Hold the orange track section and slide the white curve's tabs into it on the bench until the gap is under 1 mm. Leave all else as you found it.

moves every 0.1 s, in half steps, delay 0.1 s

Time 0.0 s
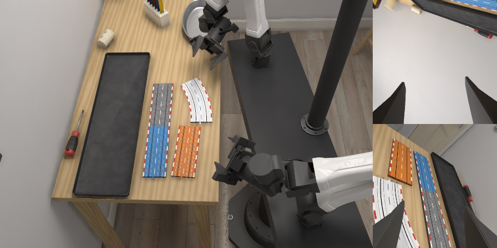C555 R496760493451529418422443526075 L506742393431524568450551430075

hold
R500504497507494504500 L494500503494502500500
R500508494517482512500 L484500507487506498497
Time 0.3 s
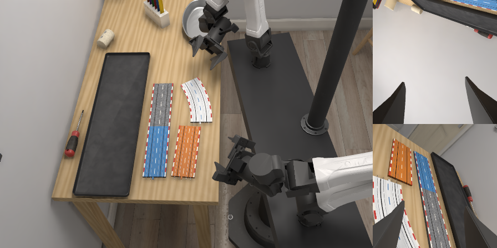C555 R496760493451529418422443526075 L506742393431524568450551430075

R497514491528472521500 L473496512480512499500
R495518491533464527496 L464498517475514499500
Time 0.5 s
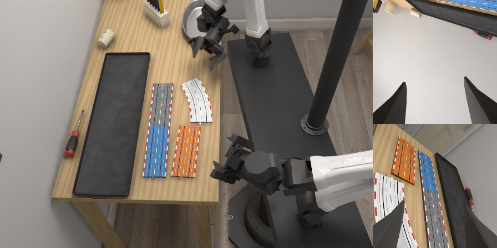C555 R496761492456532416424438517075 L504743394433529568448548429072

R496524490534458531500 L460504521472518499500
R496526490537454534500 L458514525468520497496
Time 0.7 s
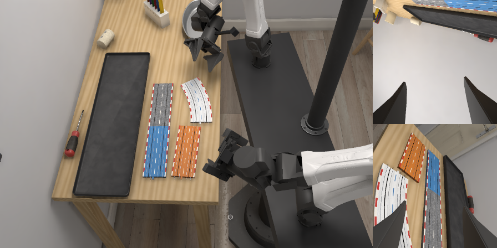C555 R496763491463537415429430500071 L501743396437535569444542428072

R496530487538450535500 L452522528463524499500
R496530487538446538497 L451526532462528500500
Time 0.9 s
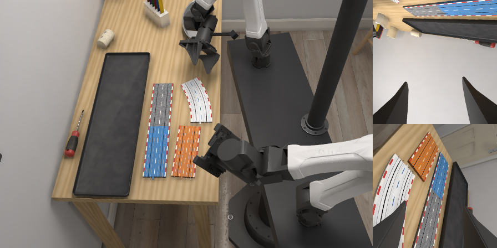C555 R495766490471544415440422480071 L497744398443543570439535429068

R493532487538440544500 L449530539460532499500
R493534487538436547500 L450538546459536500495
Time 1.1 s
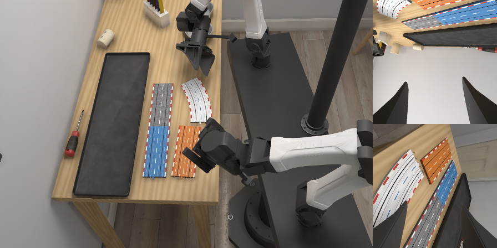C555 R495768488481551416457419461068 L492747401450552569432526431068

R493536487536434548500 L451550551459540500500
R492536488535432549496 L456562552459542500500
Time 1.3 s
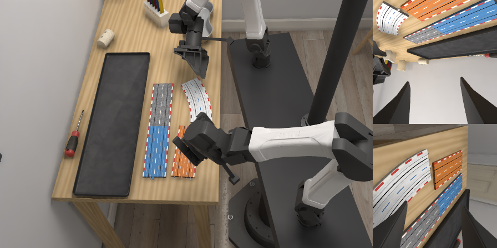C555 R495772487490559420481420444068 L487750406459561567424517438063

R489534488534430551500 L466568554460544499500
R486532488532428555500 L474572557460546499496
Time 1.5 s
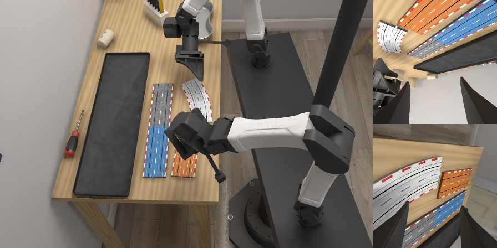C555 R495775485498566425507425434064 L483756411468570564416509447063

R483528488529426555500 L478574556463548499500
R481522491526428555497 L485576549466548499500
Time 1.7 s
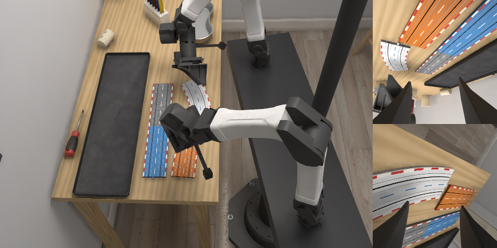C555 R495779484505573432536435433064 L481763417478578559408503461059

R479518489525428553500 L493576545468546497500
R479512489522430550500 L498576542470542498497
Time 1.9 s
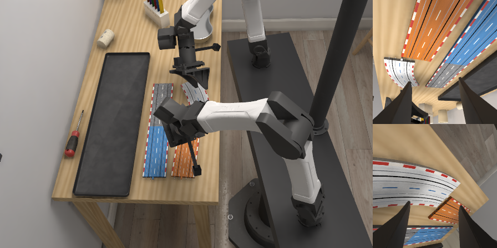C555 R494781483508580440562449441061 L479770421487584553403500476059

R483510488518434546500 L501572537476540498500
R486510488517436542497 L503566530479536498500
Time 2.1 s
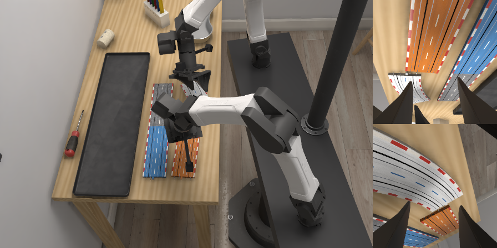C555 R493783481509585448581464455061 L479776425494588546401499490056

R490508490517440539500 L503550521485526498500
R492506491514444536500
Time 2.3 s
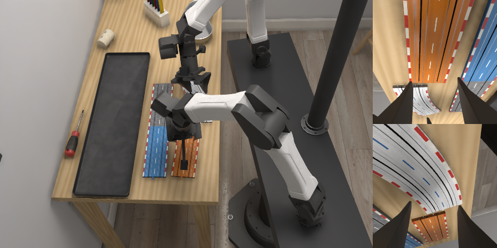C555 R492784480508588454593477472058 L479782428500591541400499501056

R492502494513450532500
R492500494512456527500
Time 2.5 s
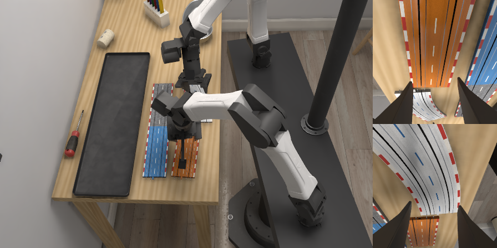C555 R491784479506591459599488489058 L479783429501592540400500504056

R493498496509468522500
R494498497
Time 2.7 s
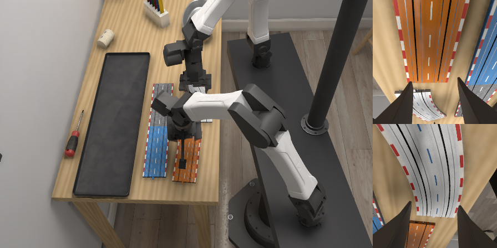C555 R491784478505593463600496503058 L479783429501591540400500504056

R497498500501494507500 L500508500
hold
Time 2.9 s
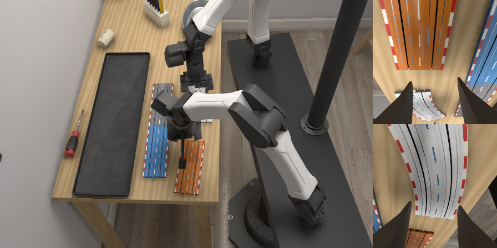C555 R490784478504593464600498506058 L479783429501591540400500504056

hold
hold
